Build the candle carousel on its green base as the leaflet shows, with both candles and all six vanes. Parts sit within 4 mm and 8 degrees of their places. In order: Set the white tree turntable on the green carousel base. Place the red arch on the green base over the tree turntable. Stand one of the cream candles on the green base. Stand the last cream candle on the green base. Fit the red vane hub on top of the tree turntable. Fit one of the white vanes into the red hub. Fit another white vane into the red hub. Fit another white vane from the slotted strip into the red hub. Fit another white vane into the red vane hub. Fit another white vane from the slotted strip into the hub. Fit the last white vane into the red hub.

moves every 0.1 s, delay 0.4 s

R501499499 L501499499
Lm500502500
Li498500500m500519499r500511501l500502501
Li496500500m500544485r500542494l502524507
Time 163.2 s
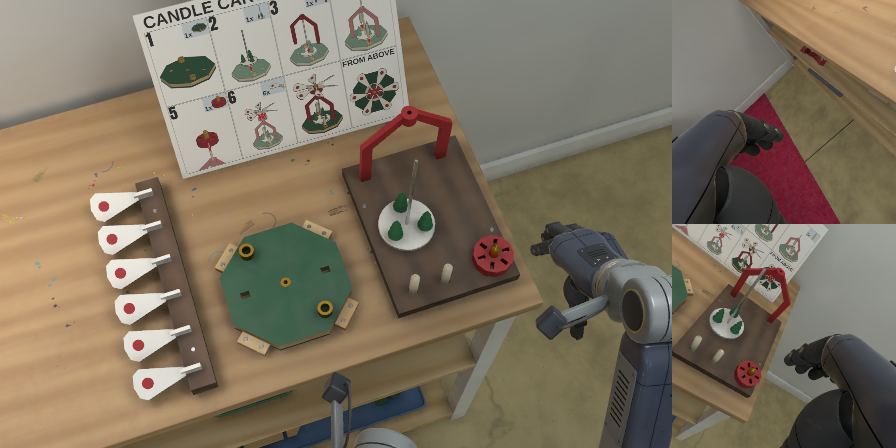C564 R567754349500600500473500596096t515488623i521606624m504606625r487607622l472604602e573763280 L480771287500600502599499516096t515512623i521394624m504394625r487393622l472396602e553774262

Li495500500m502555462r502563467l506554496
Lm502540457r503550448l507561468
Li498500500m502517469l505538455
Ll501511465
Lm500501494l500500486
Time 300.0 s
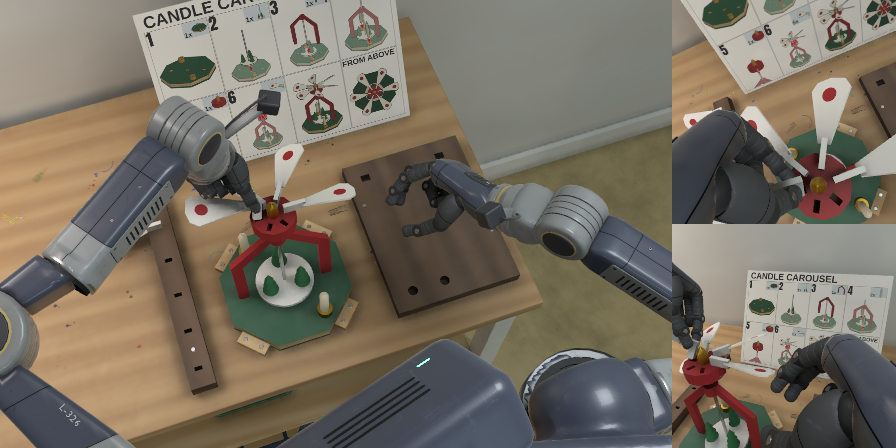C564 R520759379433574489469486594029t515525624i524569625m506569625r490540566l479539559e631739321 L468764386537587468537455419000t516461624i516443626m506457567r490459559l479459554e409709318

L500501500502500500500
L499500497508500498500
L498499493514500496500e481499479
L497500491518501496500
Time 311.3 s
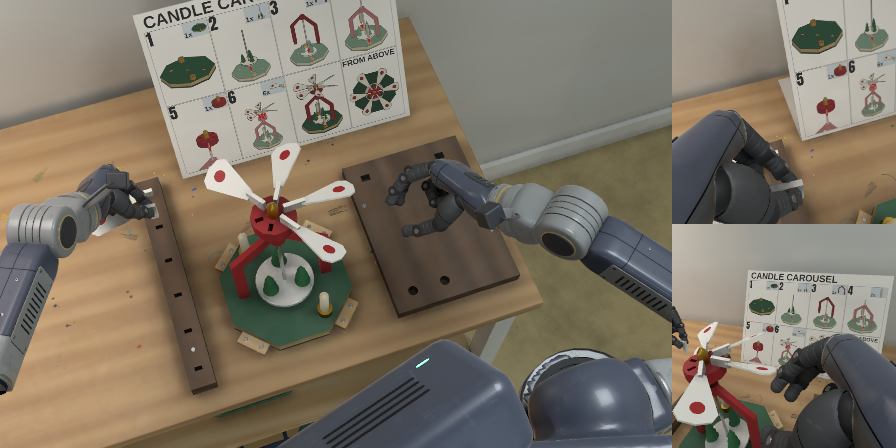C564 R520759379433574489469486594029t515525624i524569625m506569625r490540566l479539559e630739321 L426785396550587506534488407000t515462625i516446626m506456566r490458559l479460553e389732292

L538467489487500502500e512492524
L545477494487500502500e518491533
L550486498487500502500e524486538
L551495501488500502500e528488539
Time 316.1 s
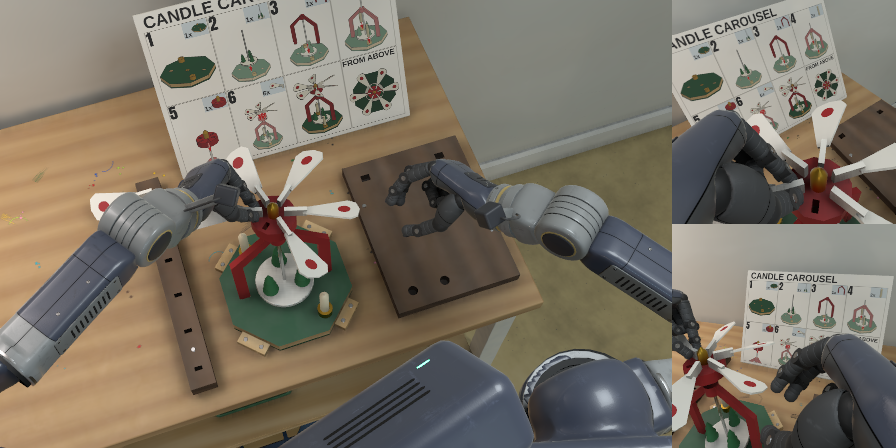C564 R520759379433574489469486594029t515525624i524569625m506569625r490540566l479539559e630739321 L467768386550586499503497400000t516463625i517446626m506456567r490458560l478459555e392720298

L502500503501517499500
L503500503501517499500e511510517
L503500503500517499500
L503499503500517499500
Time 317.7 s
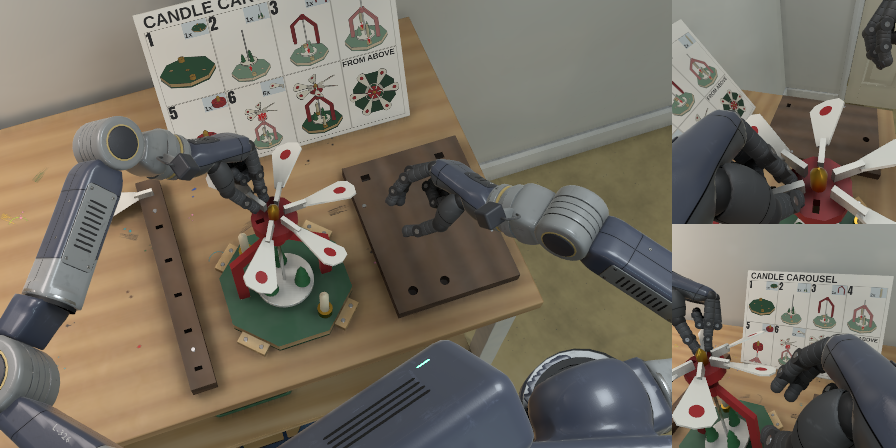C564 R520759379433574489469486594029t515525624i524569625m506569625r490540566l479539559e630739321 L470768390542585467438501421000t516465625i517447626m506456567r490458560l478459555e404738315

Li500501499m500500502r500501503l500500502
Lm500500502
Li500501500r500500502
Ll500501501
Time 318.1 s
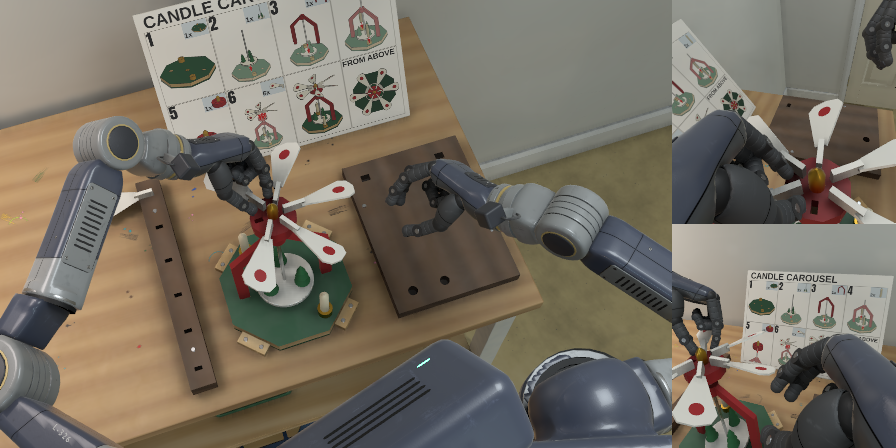C564 R520759379433574489469486594029t515525624i524569625m506569625r490540566l479539559e630739321 L470768390542585467438500421009t516470624i515437626m506457571r490459562l478459556e404738315

Lm500500501
hold
L500498499t500502500i500498500l501501501
L500489499
L498480499500499500500e499486501
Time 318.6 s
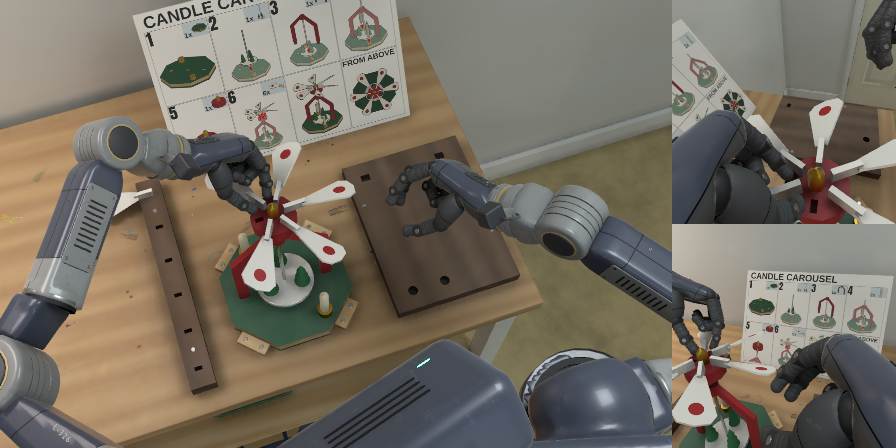C564 R520759379433574489469486594029t515525624i524569625m506569625r490540566l479539559e630739321 L470768390542585467438500421006t515469624i515439626m506457574r490460566l478460558e404738315

L489477499500495500500t500499500e494485495
L477479499500490500500t500499500
L466488500500486499500
L459497501500484499500
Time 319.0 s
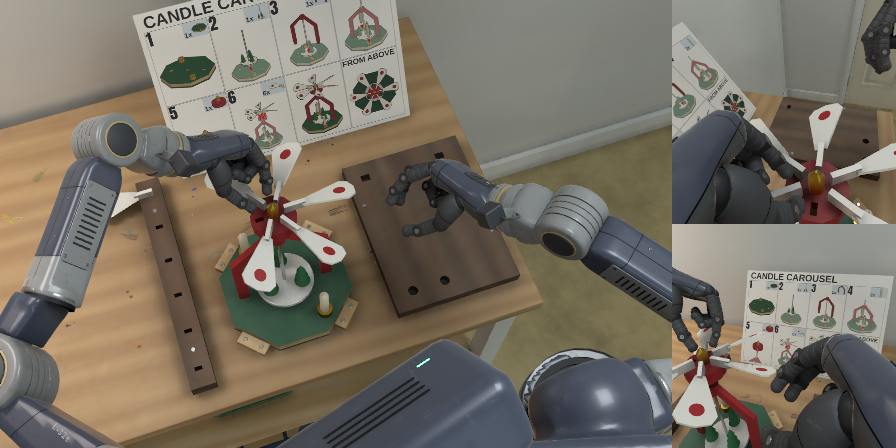C564 R520759379433574489469486594029t515525624i524569625m506569625r490540566l479539559e630739321 L470765390542585467438500421009t515471624i516437625m506457574r490460566l479461560e404737316

L457501501500483499500e484500475
L457501501500482499500e485498475
L458501501500482500500e488499479
L459503502500483500500e491501482
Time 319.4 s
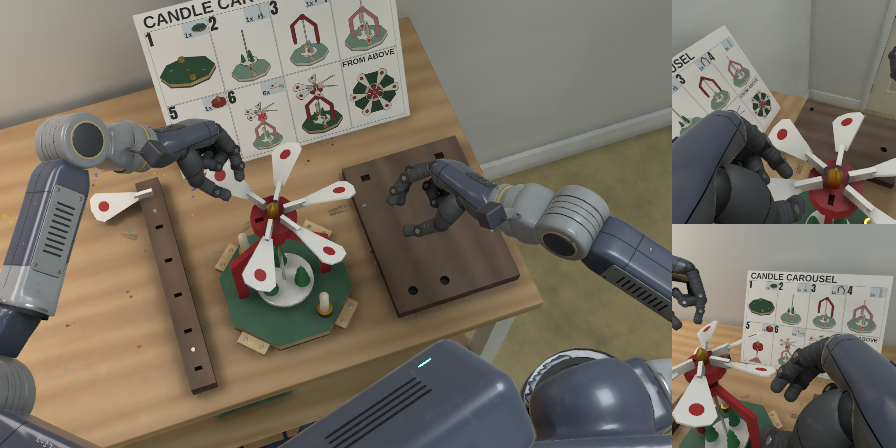C564 R520759379433574489469486594029t515525624i524569625m506569625r490540566l479539559e630739321 L459759391547584475452501412008t515470624i516437625m506457574r490460566l479461560e399733310

L461508505500483500500e493501485
L463515509500483500500e495503487
L468525514500484499500
L474533519500485499500
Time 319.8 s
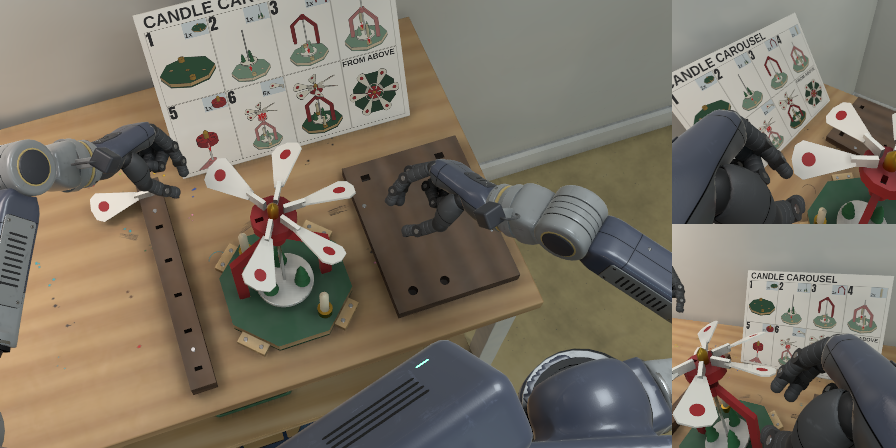C564 R520759379433574489469486594029t515525624i524569625m506569625r490540566l479539559e630739321 L440759393553584488477501403008t515470624i516437625m506457574r490460566l479461560e393733300

L483539522500487500500
L488541523500489501500
L491542523500491500500e511517516
L491542523500491500500e513516518
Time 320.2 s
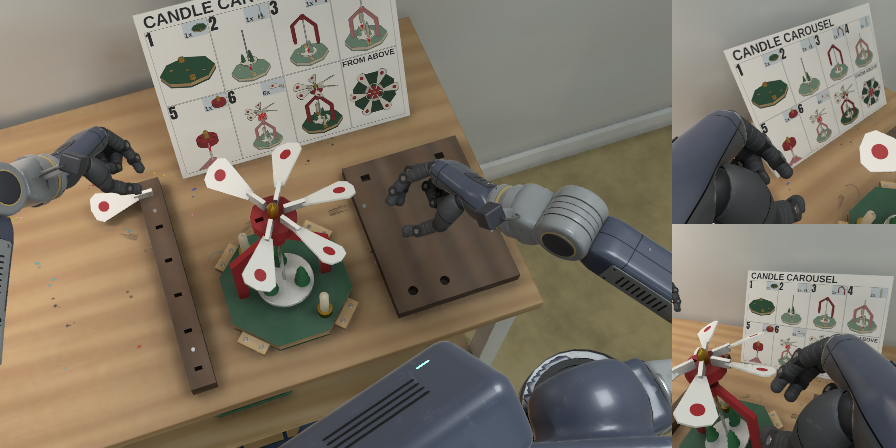C564 R520759379433574489469486594029t515525624i524569625m506569625r490540566l479539559e630739321 L425768399555583501502501400008t515470624i516437625m506457574r490460566l479461560e390735294

L491542522500490500500e515518519
L491543521500491500500e518519520
L492544518501493501500
L495543514501494501500
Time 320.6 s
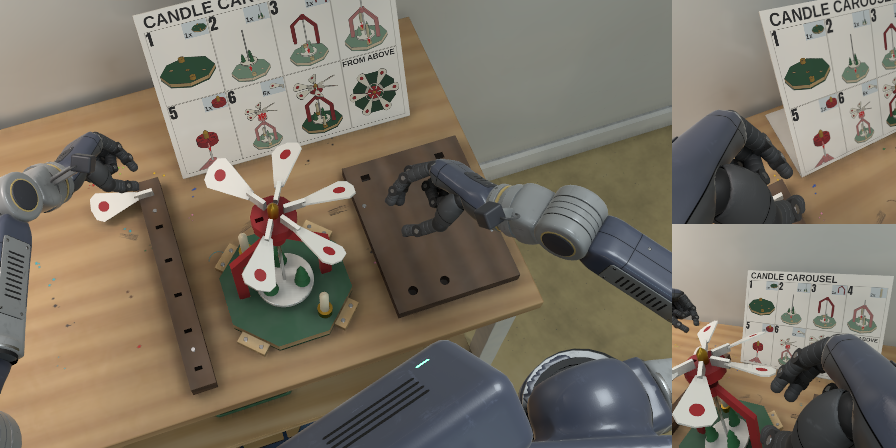C564 R520759379433574489469486594029t515525624i524569625m506569625r490540566l479539559e630739321 L419786410555583510517500402008t515470624i516437625m506457574r490460566l479461560e394743299

L498537508
L499528502500498500500
L500515499
L500505499
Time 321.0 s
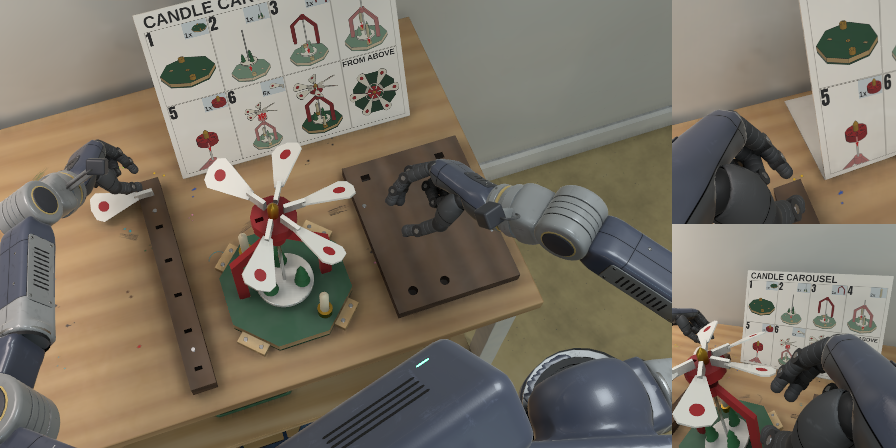C564 R520759379433574489469486594029t515525624i524569625m506569625r490540566l479539559e630739321 L416803418554583515528500404008t515470624i516437625m506457574r490460566l479461560e401751307

hold
hold
L501505499
L501511499
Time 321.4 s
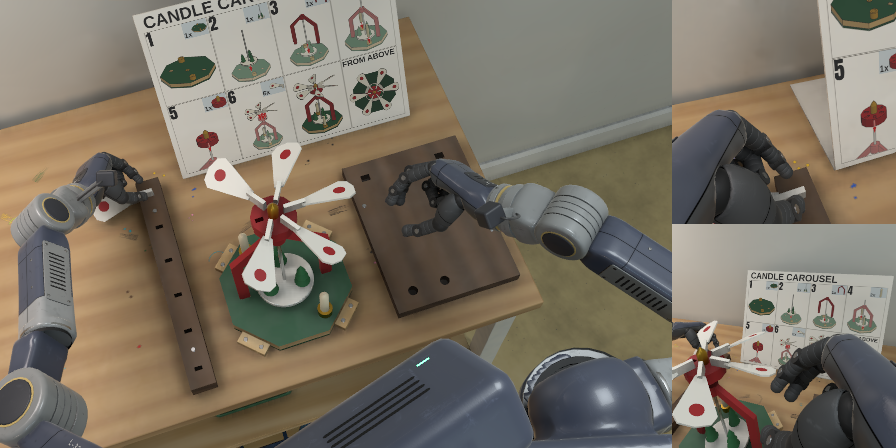C564 R520759379433574489469486594029t515525624i524569625m506569625r490540566l479539559e630739321 L415815420553583517532500405008t515470624i516437625m506457574r490460566l479461560e407758311

L501512498
L501510498
L500505499
hold
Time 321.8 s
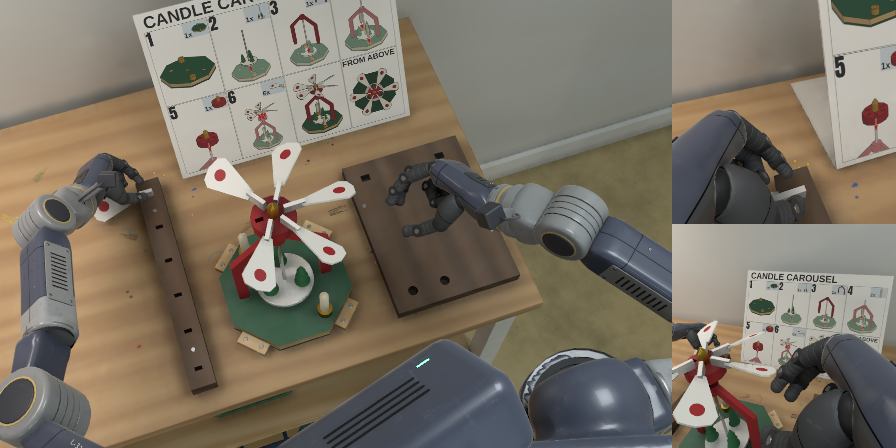C564 R520759379433574489469486594029t515525624i524569625m506569625r490540566l479539559e630739321 L415817421553583517532500405008t515470624i516437625m506457574r490460566l479461560e408758311

hold
Lt499496500i500504500
Lt499495500i500505500
Li500505500
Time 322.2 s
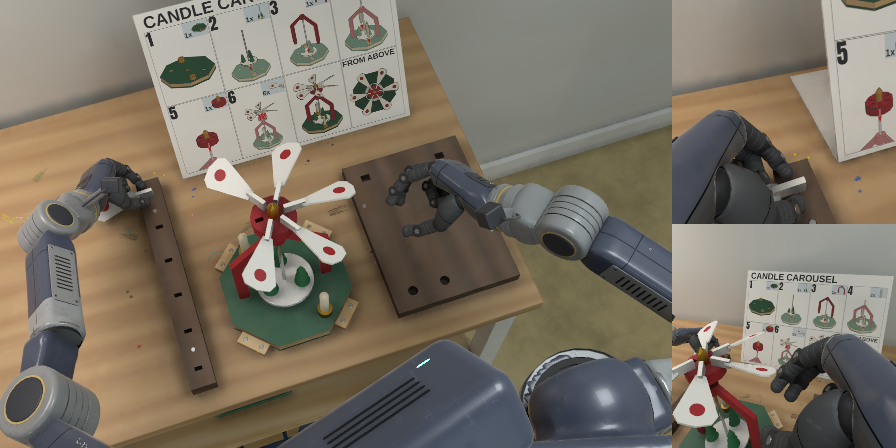C564 R520759379433574489469486594029t515525624i524569625m506569625r490540566l479539559e630739321 L415821421553583518532500405008t515470624i516437625m506457574r490460566l479461559e410760312

Lt500495500i501505500
Lt500495500i501505500
Lt499495500i501506500
Lt499494500i500504500
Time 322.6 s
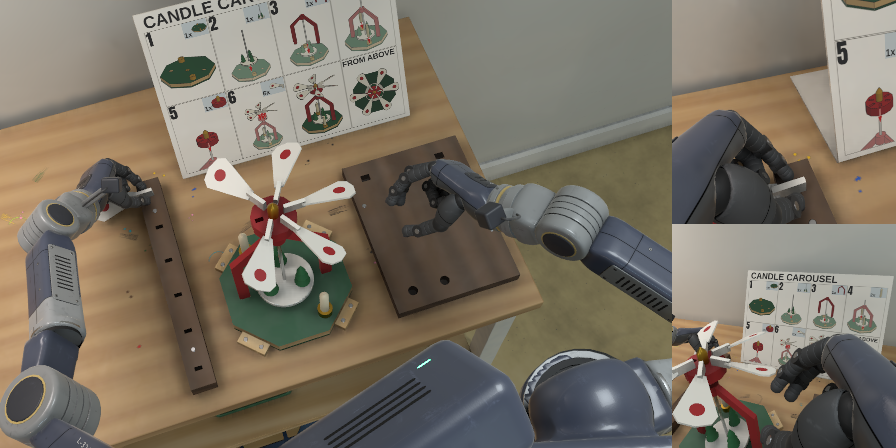C564 R520759379433574489469486594029t515525624i524569625m506569625r490540566l479539559e630739321 L415821421553583518532500405005t516468625i516440626m506457574r490460566l479461559e410760312

Lt499496498i500504498
Lt499492497i501508497m500500498r500500498l500499498
Lt500491496i502510496m500500497r500500497
Lt500490497m500500497l501500497
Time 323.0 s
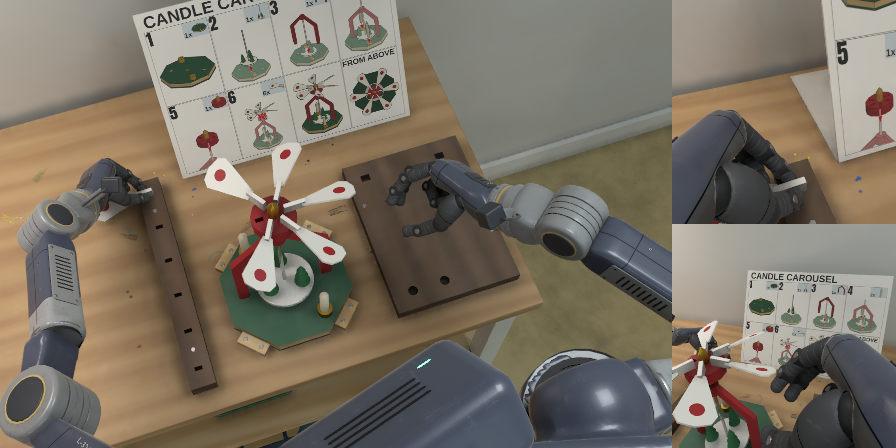C564 R520759379433574489469486594029t515525624i524569625m506569625r490540566l479539559e630739321 L415821421553583518532500405000t516463625i516445627m506457574r490460566l479461559e410760312

Lm500500497r500500497l501500498
Lm500500497r500500497l500500498
Lm500500497r500500497l500500498
hold
L500498498m500500497r500500497l500499498
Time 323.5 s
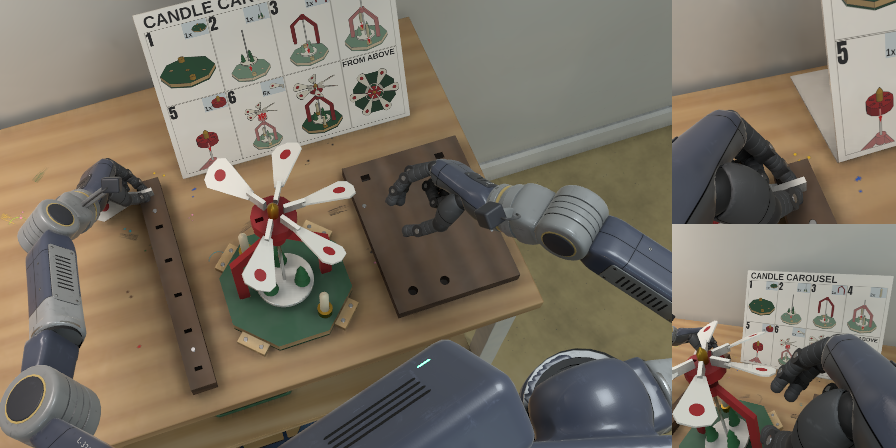C564 R520759379433574489469486594029t515525624i524569625m506569625r490540566l479539559e630739321 L415821421553583518532500405000t516462624i516446626m506456572r490460564l479460557e410760312

L500488498
L501475498t499493498i501509497m500500497r500499497l500499498e487486495
L503462494499500501500t500495498i501506498m500499498r499499499l500499499
L505455489497500501500m500499500r499498500
